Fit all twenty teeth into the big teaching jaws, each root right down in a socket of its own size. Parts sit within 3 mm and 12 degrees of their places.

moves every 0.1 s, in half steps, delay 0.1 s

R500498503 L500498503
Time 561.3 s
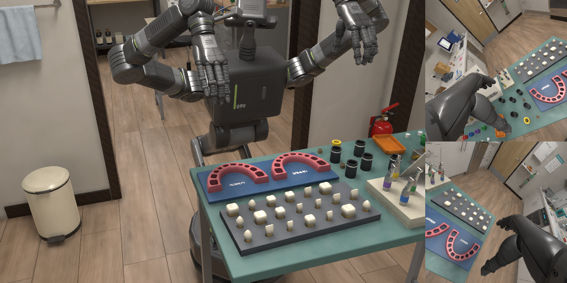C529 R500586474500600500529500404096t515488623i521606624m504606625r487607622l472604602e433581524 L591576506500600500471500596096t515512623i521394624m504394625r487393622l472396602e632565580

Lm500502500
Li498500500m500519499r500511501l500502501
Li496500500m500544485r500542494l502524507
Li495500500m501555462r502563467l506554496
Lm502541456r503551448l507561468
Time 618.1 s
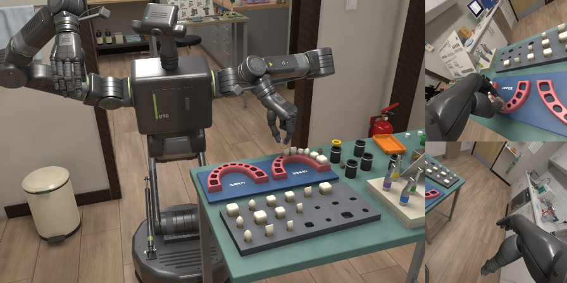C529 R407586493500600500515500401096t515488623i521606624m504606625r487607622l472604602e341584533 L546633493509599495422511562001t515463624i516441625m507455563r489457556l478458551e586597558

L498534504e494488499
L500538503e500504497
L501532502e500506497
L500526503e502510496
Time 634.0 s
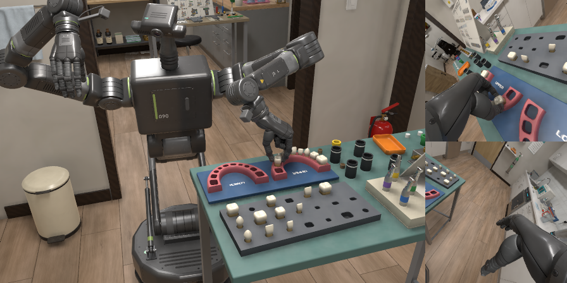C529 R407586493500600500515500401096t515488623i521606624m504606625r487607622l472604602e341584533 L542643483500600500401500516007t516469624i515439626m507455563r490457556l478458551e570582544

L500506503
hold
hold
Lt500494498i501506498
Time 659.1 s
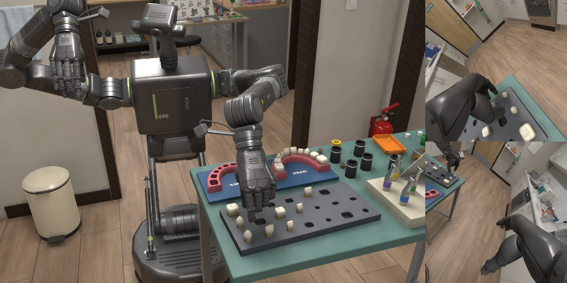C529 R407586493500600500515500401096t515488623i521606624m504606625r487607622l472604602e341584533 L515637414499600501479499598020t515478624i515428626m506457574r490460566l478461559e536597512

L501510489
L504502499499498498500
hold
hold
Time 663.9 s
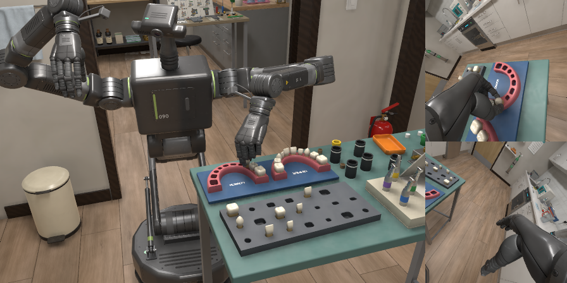C529 R407586493500600500515500401096t515488623i521606624m504606625r487607622l472604602e341584532 L520644482503600504553495585006t515469624i516441626m507454563r490457555l478458551e587602556

hold
hold
Lt501492498i501508498
L501500502500498500500t500498500i500502500
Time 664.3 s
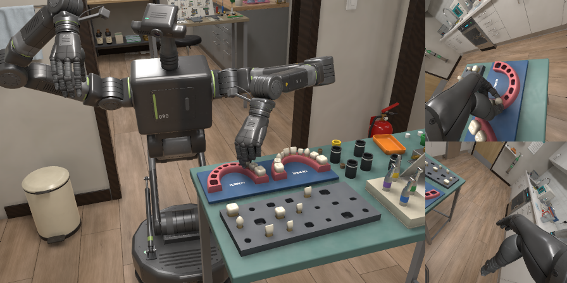C529 R407586493500600500515500401096t515488623i521606624m504606625r487607622l472604602e341584532 L519645482503600503553495585006t515469624i516441626m507454563r490457555l478458551e587603556

Lt500501500i500499500
L500498503t500501500i500499500
L500490503t500502500i500498500
L498480501t501502500i500498500
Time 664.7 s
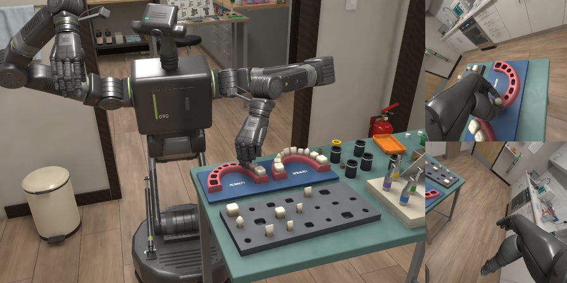C529 R407586493500600500515500401096t515488623i521606624m504606625r487607622l472604602e341584532 L520645482503600503552495585009t515471625i516440626m507454563r490457555l478458551e587603556

L502468499500496500500t500506500i499491499m500500502r500501502l500501501
L505460493500492500500m500502507r501504504l501502505
L515462477497478500500t500503500m500501504r500501505l500501503e492478496
L525470457497466500500i500498500m499501507r500501503l501502505e486476486
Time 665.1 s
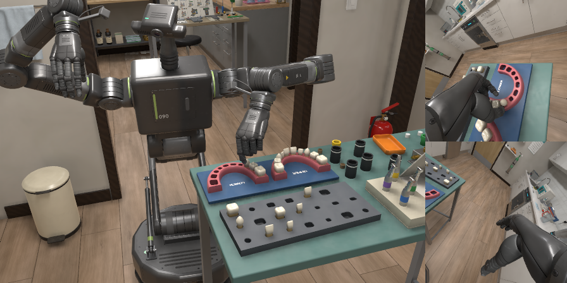C529 R407586493500600500515500401096t515488623i521606624m504606625r487607622l472604602e341584532 L520639481503600504548495587018t515476625i515432625m507456567r490459558l478459554e586601555

L542480428498458501500t500499500m499500505r500499505l501501504e483482475
L556490404498454501500m500500505e476484463
L563498393498452501500
L566496390496452501500m500500502r500500502l500500502
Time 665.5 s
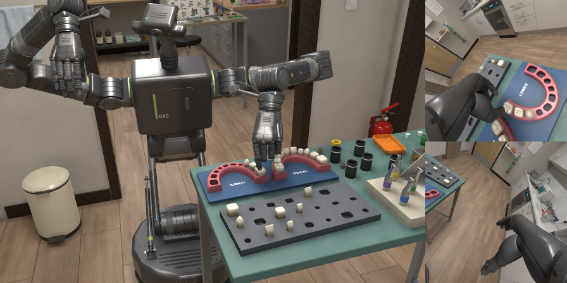C529 R407586493500600500515500401096t515488623i521606624m504606625r487607622l472604602e341584532 L530636464501600503519497598017t515476625i515430625m506456573r490459564l479461558e582597550

L566498393494452499500
L562500396494452499500r500501501e454492442
L552512409496458498500r500501501e452496444
L542522428496464498500e457502450
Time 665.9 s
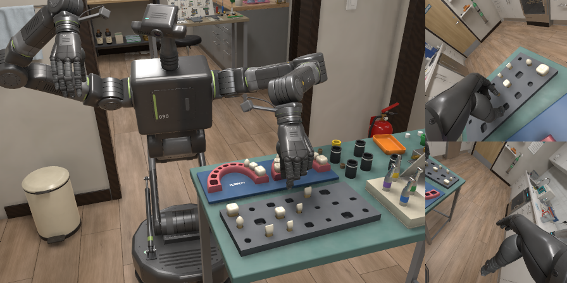C529 R407586493500600500515500401096t515488623i521606624m504606625r487607622l472604602e341584532 L543636442499600501485498599017t515476625i515430625m506456574r490459565l479461560e574595539

L528524455496476498500e475510466
L515514477497486500500
L506506495
hold
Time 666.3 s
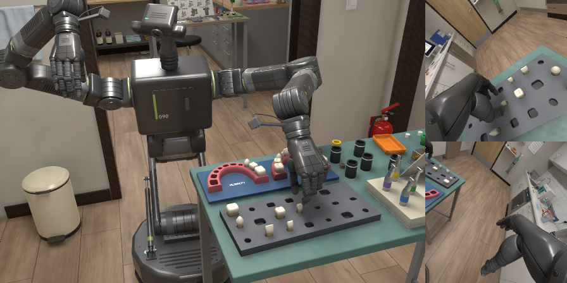C529 R407586493500600500515500401096t515488623i521606624m504606625r487607622l472604602e341584533 L548640433500600500470499596017t515476625i515430625m506456574r490460566l479461560e568596532

hold
hold
L500524500t500496500i500503500
L501546502t500494500i500505500
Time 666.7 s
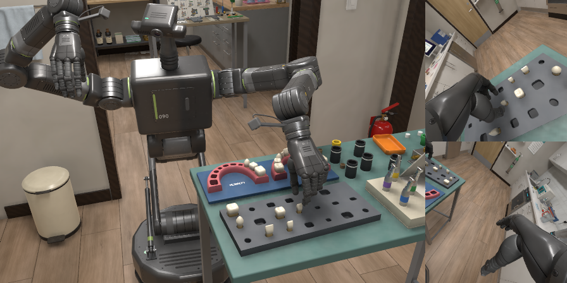C529 R407586493500600500515500401096t515488623i521606624m504606625r487607622l472604602e341584533 L548640433500600500470500596017t515475625i515430625m506456574r490460566l479461560e568597532

L501542502i500505500
L501520502t500495500i500505500
Lt500495500i500505500
L500500503t500495500i501506500
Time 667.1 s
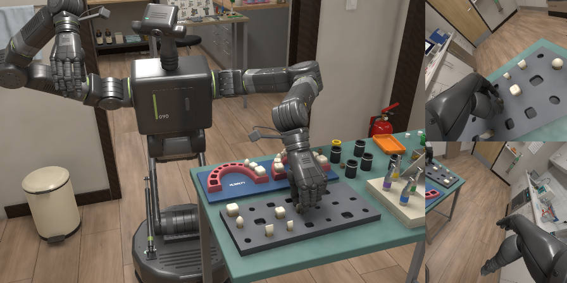C529 R407586493500600500515500401096t515488623i521606624m504606625r487607622l472604602e341584533 L548648433500600500470500596007t515469625i515436626m506456574r490460566l479461560e569600531

Lt500495500i501506500
Lt500495500i501506500
Lt500497499i500503499
Lt501493497i501507497m500500498r500500499l500500498
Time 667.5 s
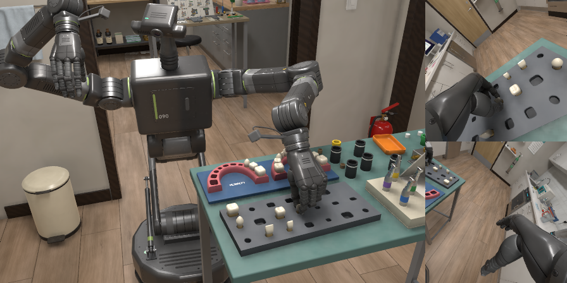C529 R407586493500600500515500401096t515488623i521606624m504606625r487607622l472604602e341584533 L548648433500600500470500596002t515465625i516441626m506456574r490460566l479461560e569600531

Lt501489496i501511496m500500497r500500497
L500496503t501488496i502511496l501500497
L500480503t501488496i502511496m500500497r500500497
L500464503m500500497r500500497l501499497
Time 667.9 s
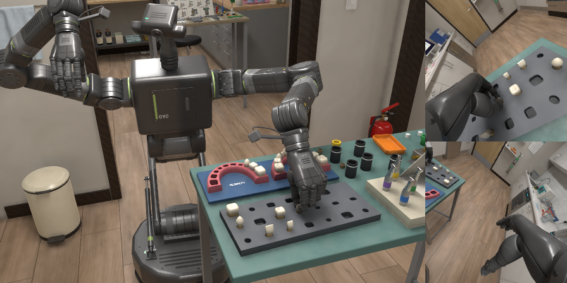C529 R407586493500600500515500401096t515488623i521606624m504606625r487607622l472604602e341584533 L548648433500600500470500596001t515465624i516442625m506456572r490460563l479461557e569600531

L496448508500504500500m500500497r500500497
L491442518500510500500m500500497r500500497l500500498e502476509
L480446536500520500500m500500497r500500497l500500498e514476527
L467454558500528500500e527480540
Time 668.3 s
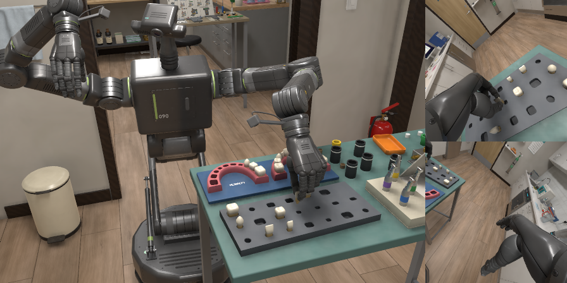C529 R407586493500600500515500401096t515488623i521606624m504606625r487607622l472604602e341584533 L547638435500600500475500597001t515464624i516441625m506456568r490460560l479460554e569597532

L450470584500532500500m500500497r500499498l500499498e537488550
L436474603500534500500
L430486613500534500500
L428494615501534502500m500499498r499499499l500499498
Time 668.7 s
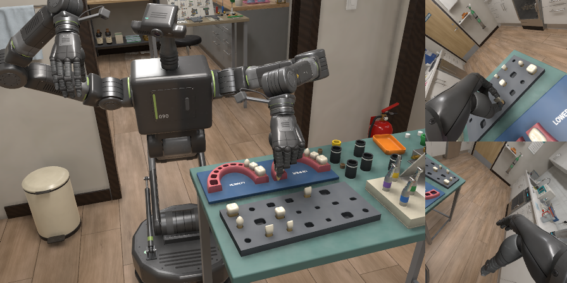C529 R407586493500600500515500401096t515488623i521606624m504606625r487607622l472604602e341584533 L536632453501600499498501600001t515464624i516441625m506456565r490459558l479459552e576594543

L430498613501534502500e529506546
L431498609503534500500e524500542
L440502597503532500500m500500499r500499499e516500533
L452504577503526500500
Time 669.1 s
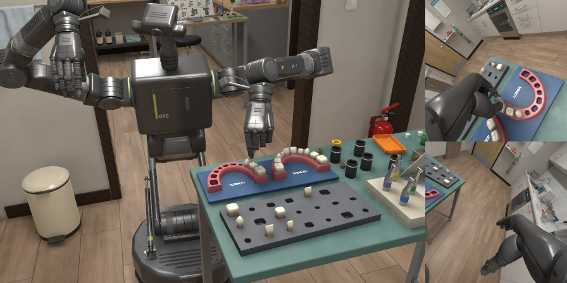C529 R407586493500600500515500401096t515488623i521606624m504606625r487607622l472604602e341584533 L521631476501600499522501598001t515464624i516441625m506455563r490458557l478458551e583594553

L471506549501518502500
L484502525501510502500
L493500511
hold
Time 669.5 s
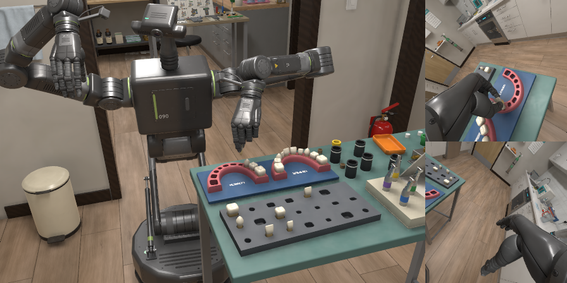C529 R407586493500600500515500401096t515488623i521606624m504606625r487607622l472604602e341584532 L515633485500600500533500594001t515464624i516441625m506455563r490458556l478458551e585595556

L500498503
hold
L500502503
L503522503493492503500
L503542507488484507500
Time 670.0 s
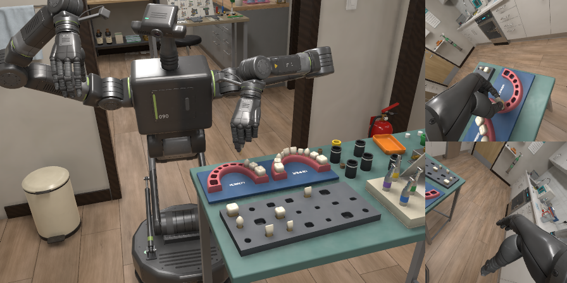C529 R407586493500600500515500401096t515488623i521606624m504606625r487607622l472604602e341584532 L515633485500600500532500595001t515464624i516441625m506455563r490458556l478458551e585595556

L503544507489488506500
L501534504
L498526501
L498520501
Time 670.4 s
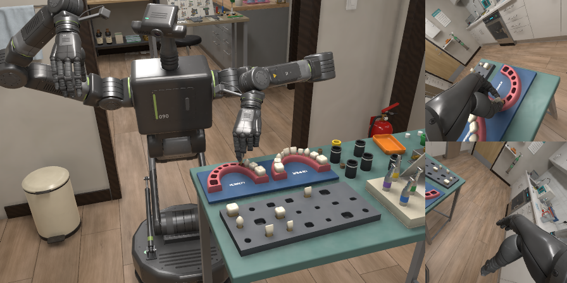C529 R407586493500600500515500401096t515488623i521606624m504606625r487607622l472604602e341584532 L516642485497600494526507596001t515464624i516441625m506455563r490458556l478458551e587600559

L500516503
L500512503
L500506503
hold
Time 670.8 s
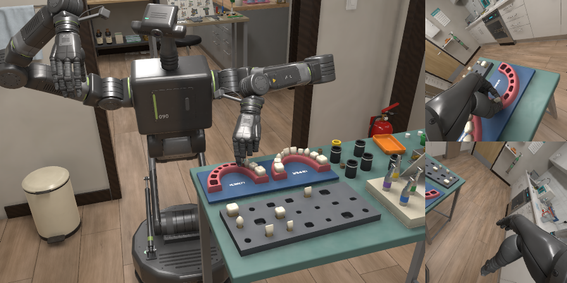C529 R407586493500600500515500401096t515488623i521606624m504606625r487607622l472604602e341584532 L515645485497600494526507596001t515464624i516441625m506455563r490458556l478458551e588602558

L501500502
Lt502489497r500499500
Lt502492498i501509498
L500500503500498500500t500497499i500503499r500500499
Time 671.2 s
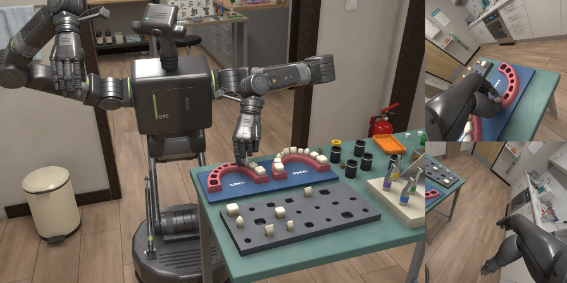C529 R407586493500600500515500401096t515488623i521606624m504606625r487607622l472604602e341584532 L516645485497600494526507596001t515464624i516441625m506455563r490457556l478458551e588602558

Lt500501500i500499500r500501500
L500498503500498500500
L501496502t500502500i500498500
L501490502t500503500i500498500
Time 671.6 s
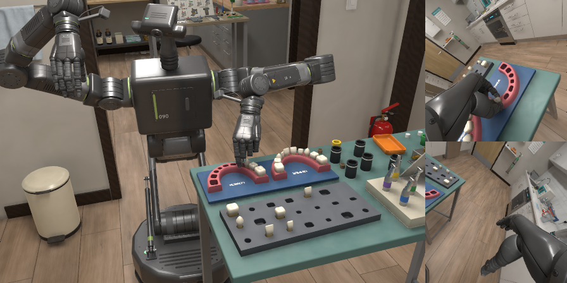C529 R407586493500600500515500401096t515488623i521606624m504606625r487607622l472604602e341584532 L516645485497600494525507597003t515465624i516439626m506455563r490458556l478458550e588602558

L501480502t500507500i500495500m500500502r500500501l500501501e496488501
L501468502500498500500t500510500i499492500r500501502l500501503e493480501
L506460498500494500500t500508500m500501507r500501506l501502506
L520462484502486499500m500501504r500501504l500500504
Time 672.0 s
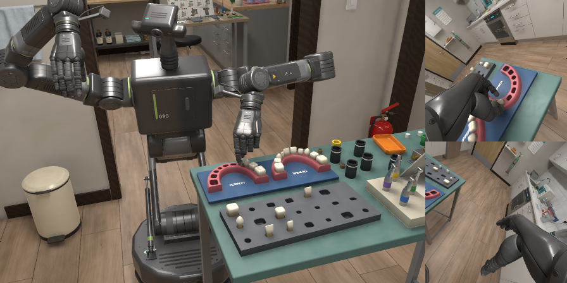C529 R407586493500600500515500401096t515488623i521606624m504606625r487607622l472604602e341584532 L516641485497600494524507597014t515473624i516433626m506455564r490459558l478459552e587600559

L538470467503478497500m500501507l500500502
L560482447504472499500m500500505r500500502l500500502
L579490429503470500500m500500505
L592496420502470499500r500500502e492498483
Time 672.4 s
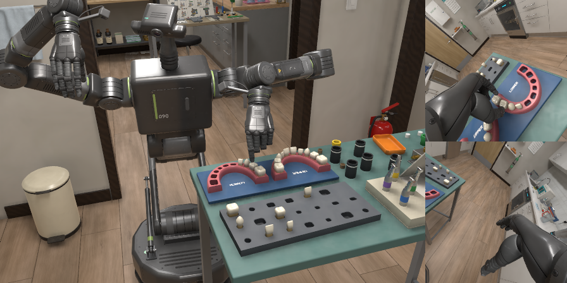C529 R407586493500600500515500401096t515488623i521606624m504606625r487607622l472604602e341584532 L525636476498600496507504600018t515476624i515430626m507457572r490459562l478460556e586597557

L592498420503470497500r500500502l500500502e487492477
L591496422503468497500r500500502
L590500420502468499500r500500502
L578510432502472499500r500500502
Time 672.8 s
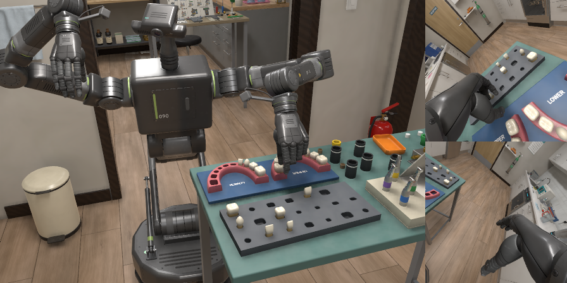C529 R407586493500600500515500401096t515488623i521606624m504606625r487607622l472604602e341584533 L545636460500600499485501599018t515476624i515430626m507456574r490459565l478460559e584597552

L563520447502478499500l501501501
L538520467500486500500
L520514484499492498500
L506504495499496498500
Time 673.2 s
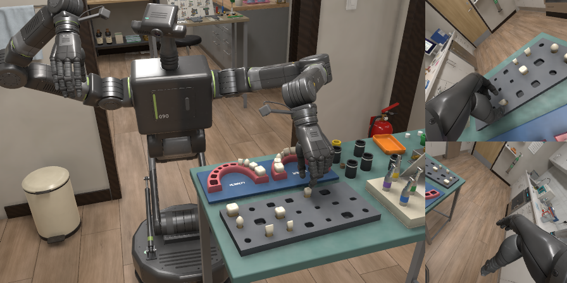C529 R407586493500600500515500401096t515488623i521606624m504606625r487607622l472604602e341584533 L556640449499600500472499596018t515476624i515430626m507456574r490459566l479461560e581598546

hold
hold
hold
hold
L501524502t500498500i500504500
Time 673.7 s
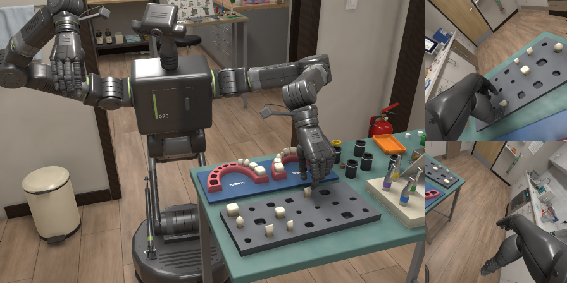C529 R407586493500600500515500401096t515488623i521606624m504606625r487607622l472604602e341584533 L557640449500600500471500596018t515476624i515430626m507456574r490459566l479461560e580599545

L503544503t500495500i500506500e504512502
L503542503i500506500
L500516503t500496500i500507499
L497506503t500496500i501507500
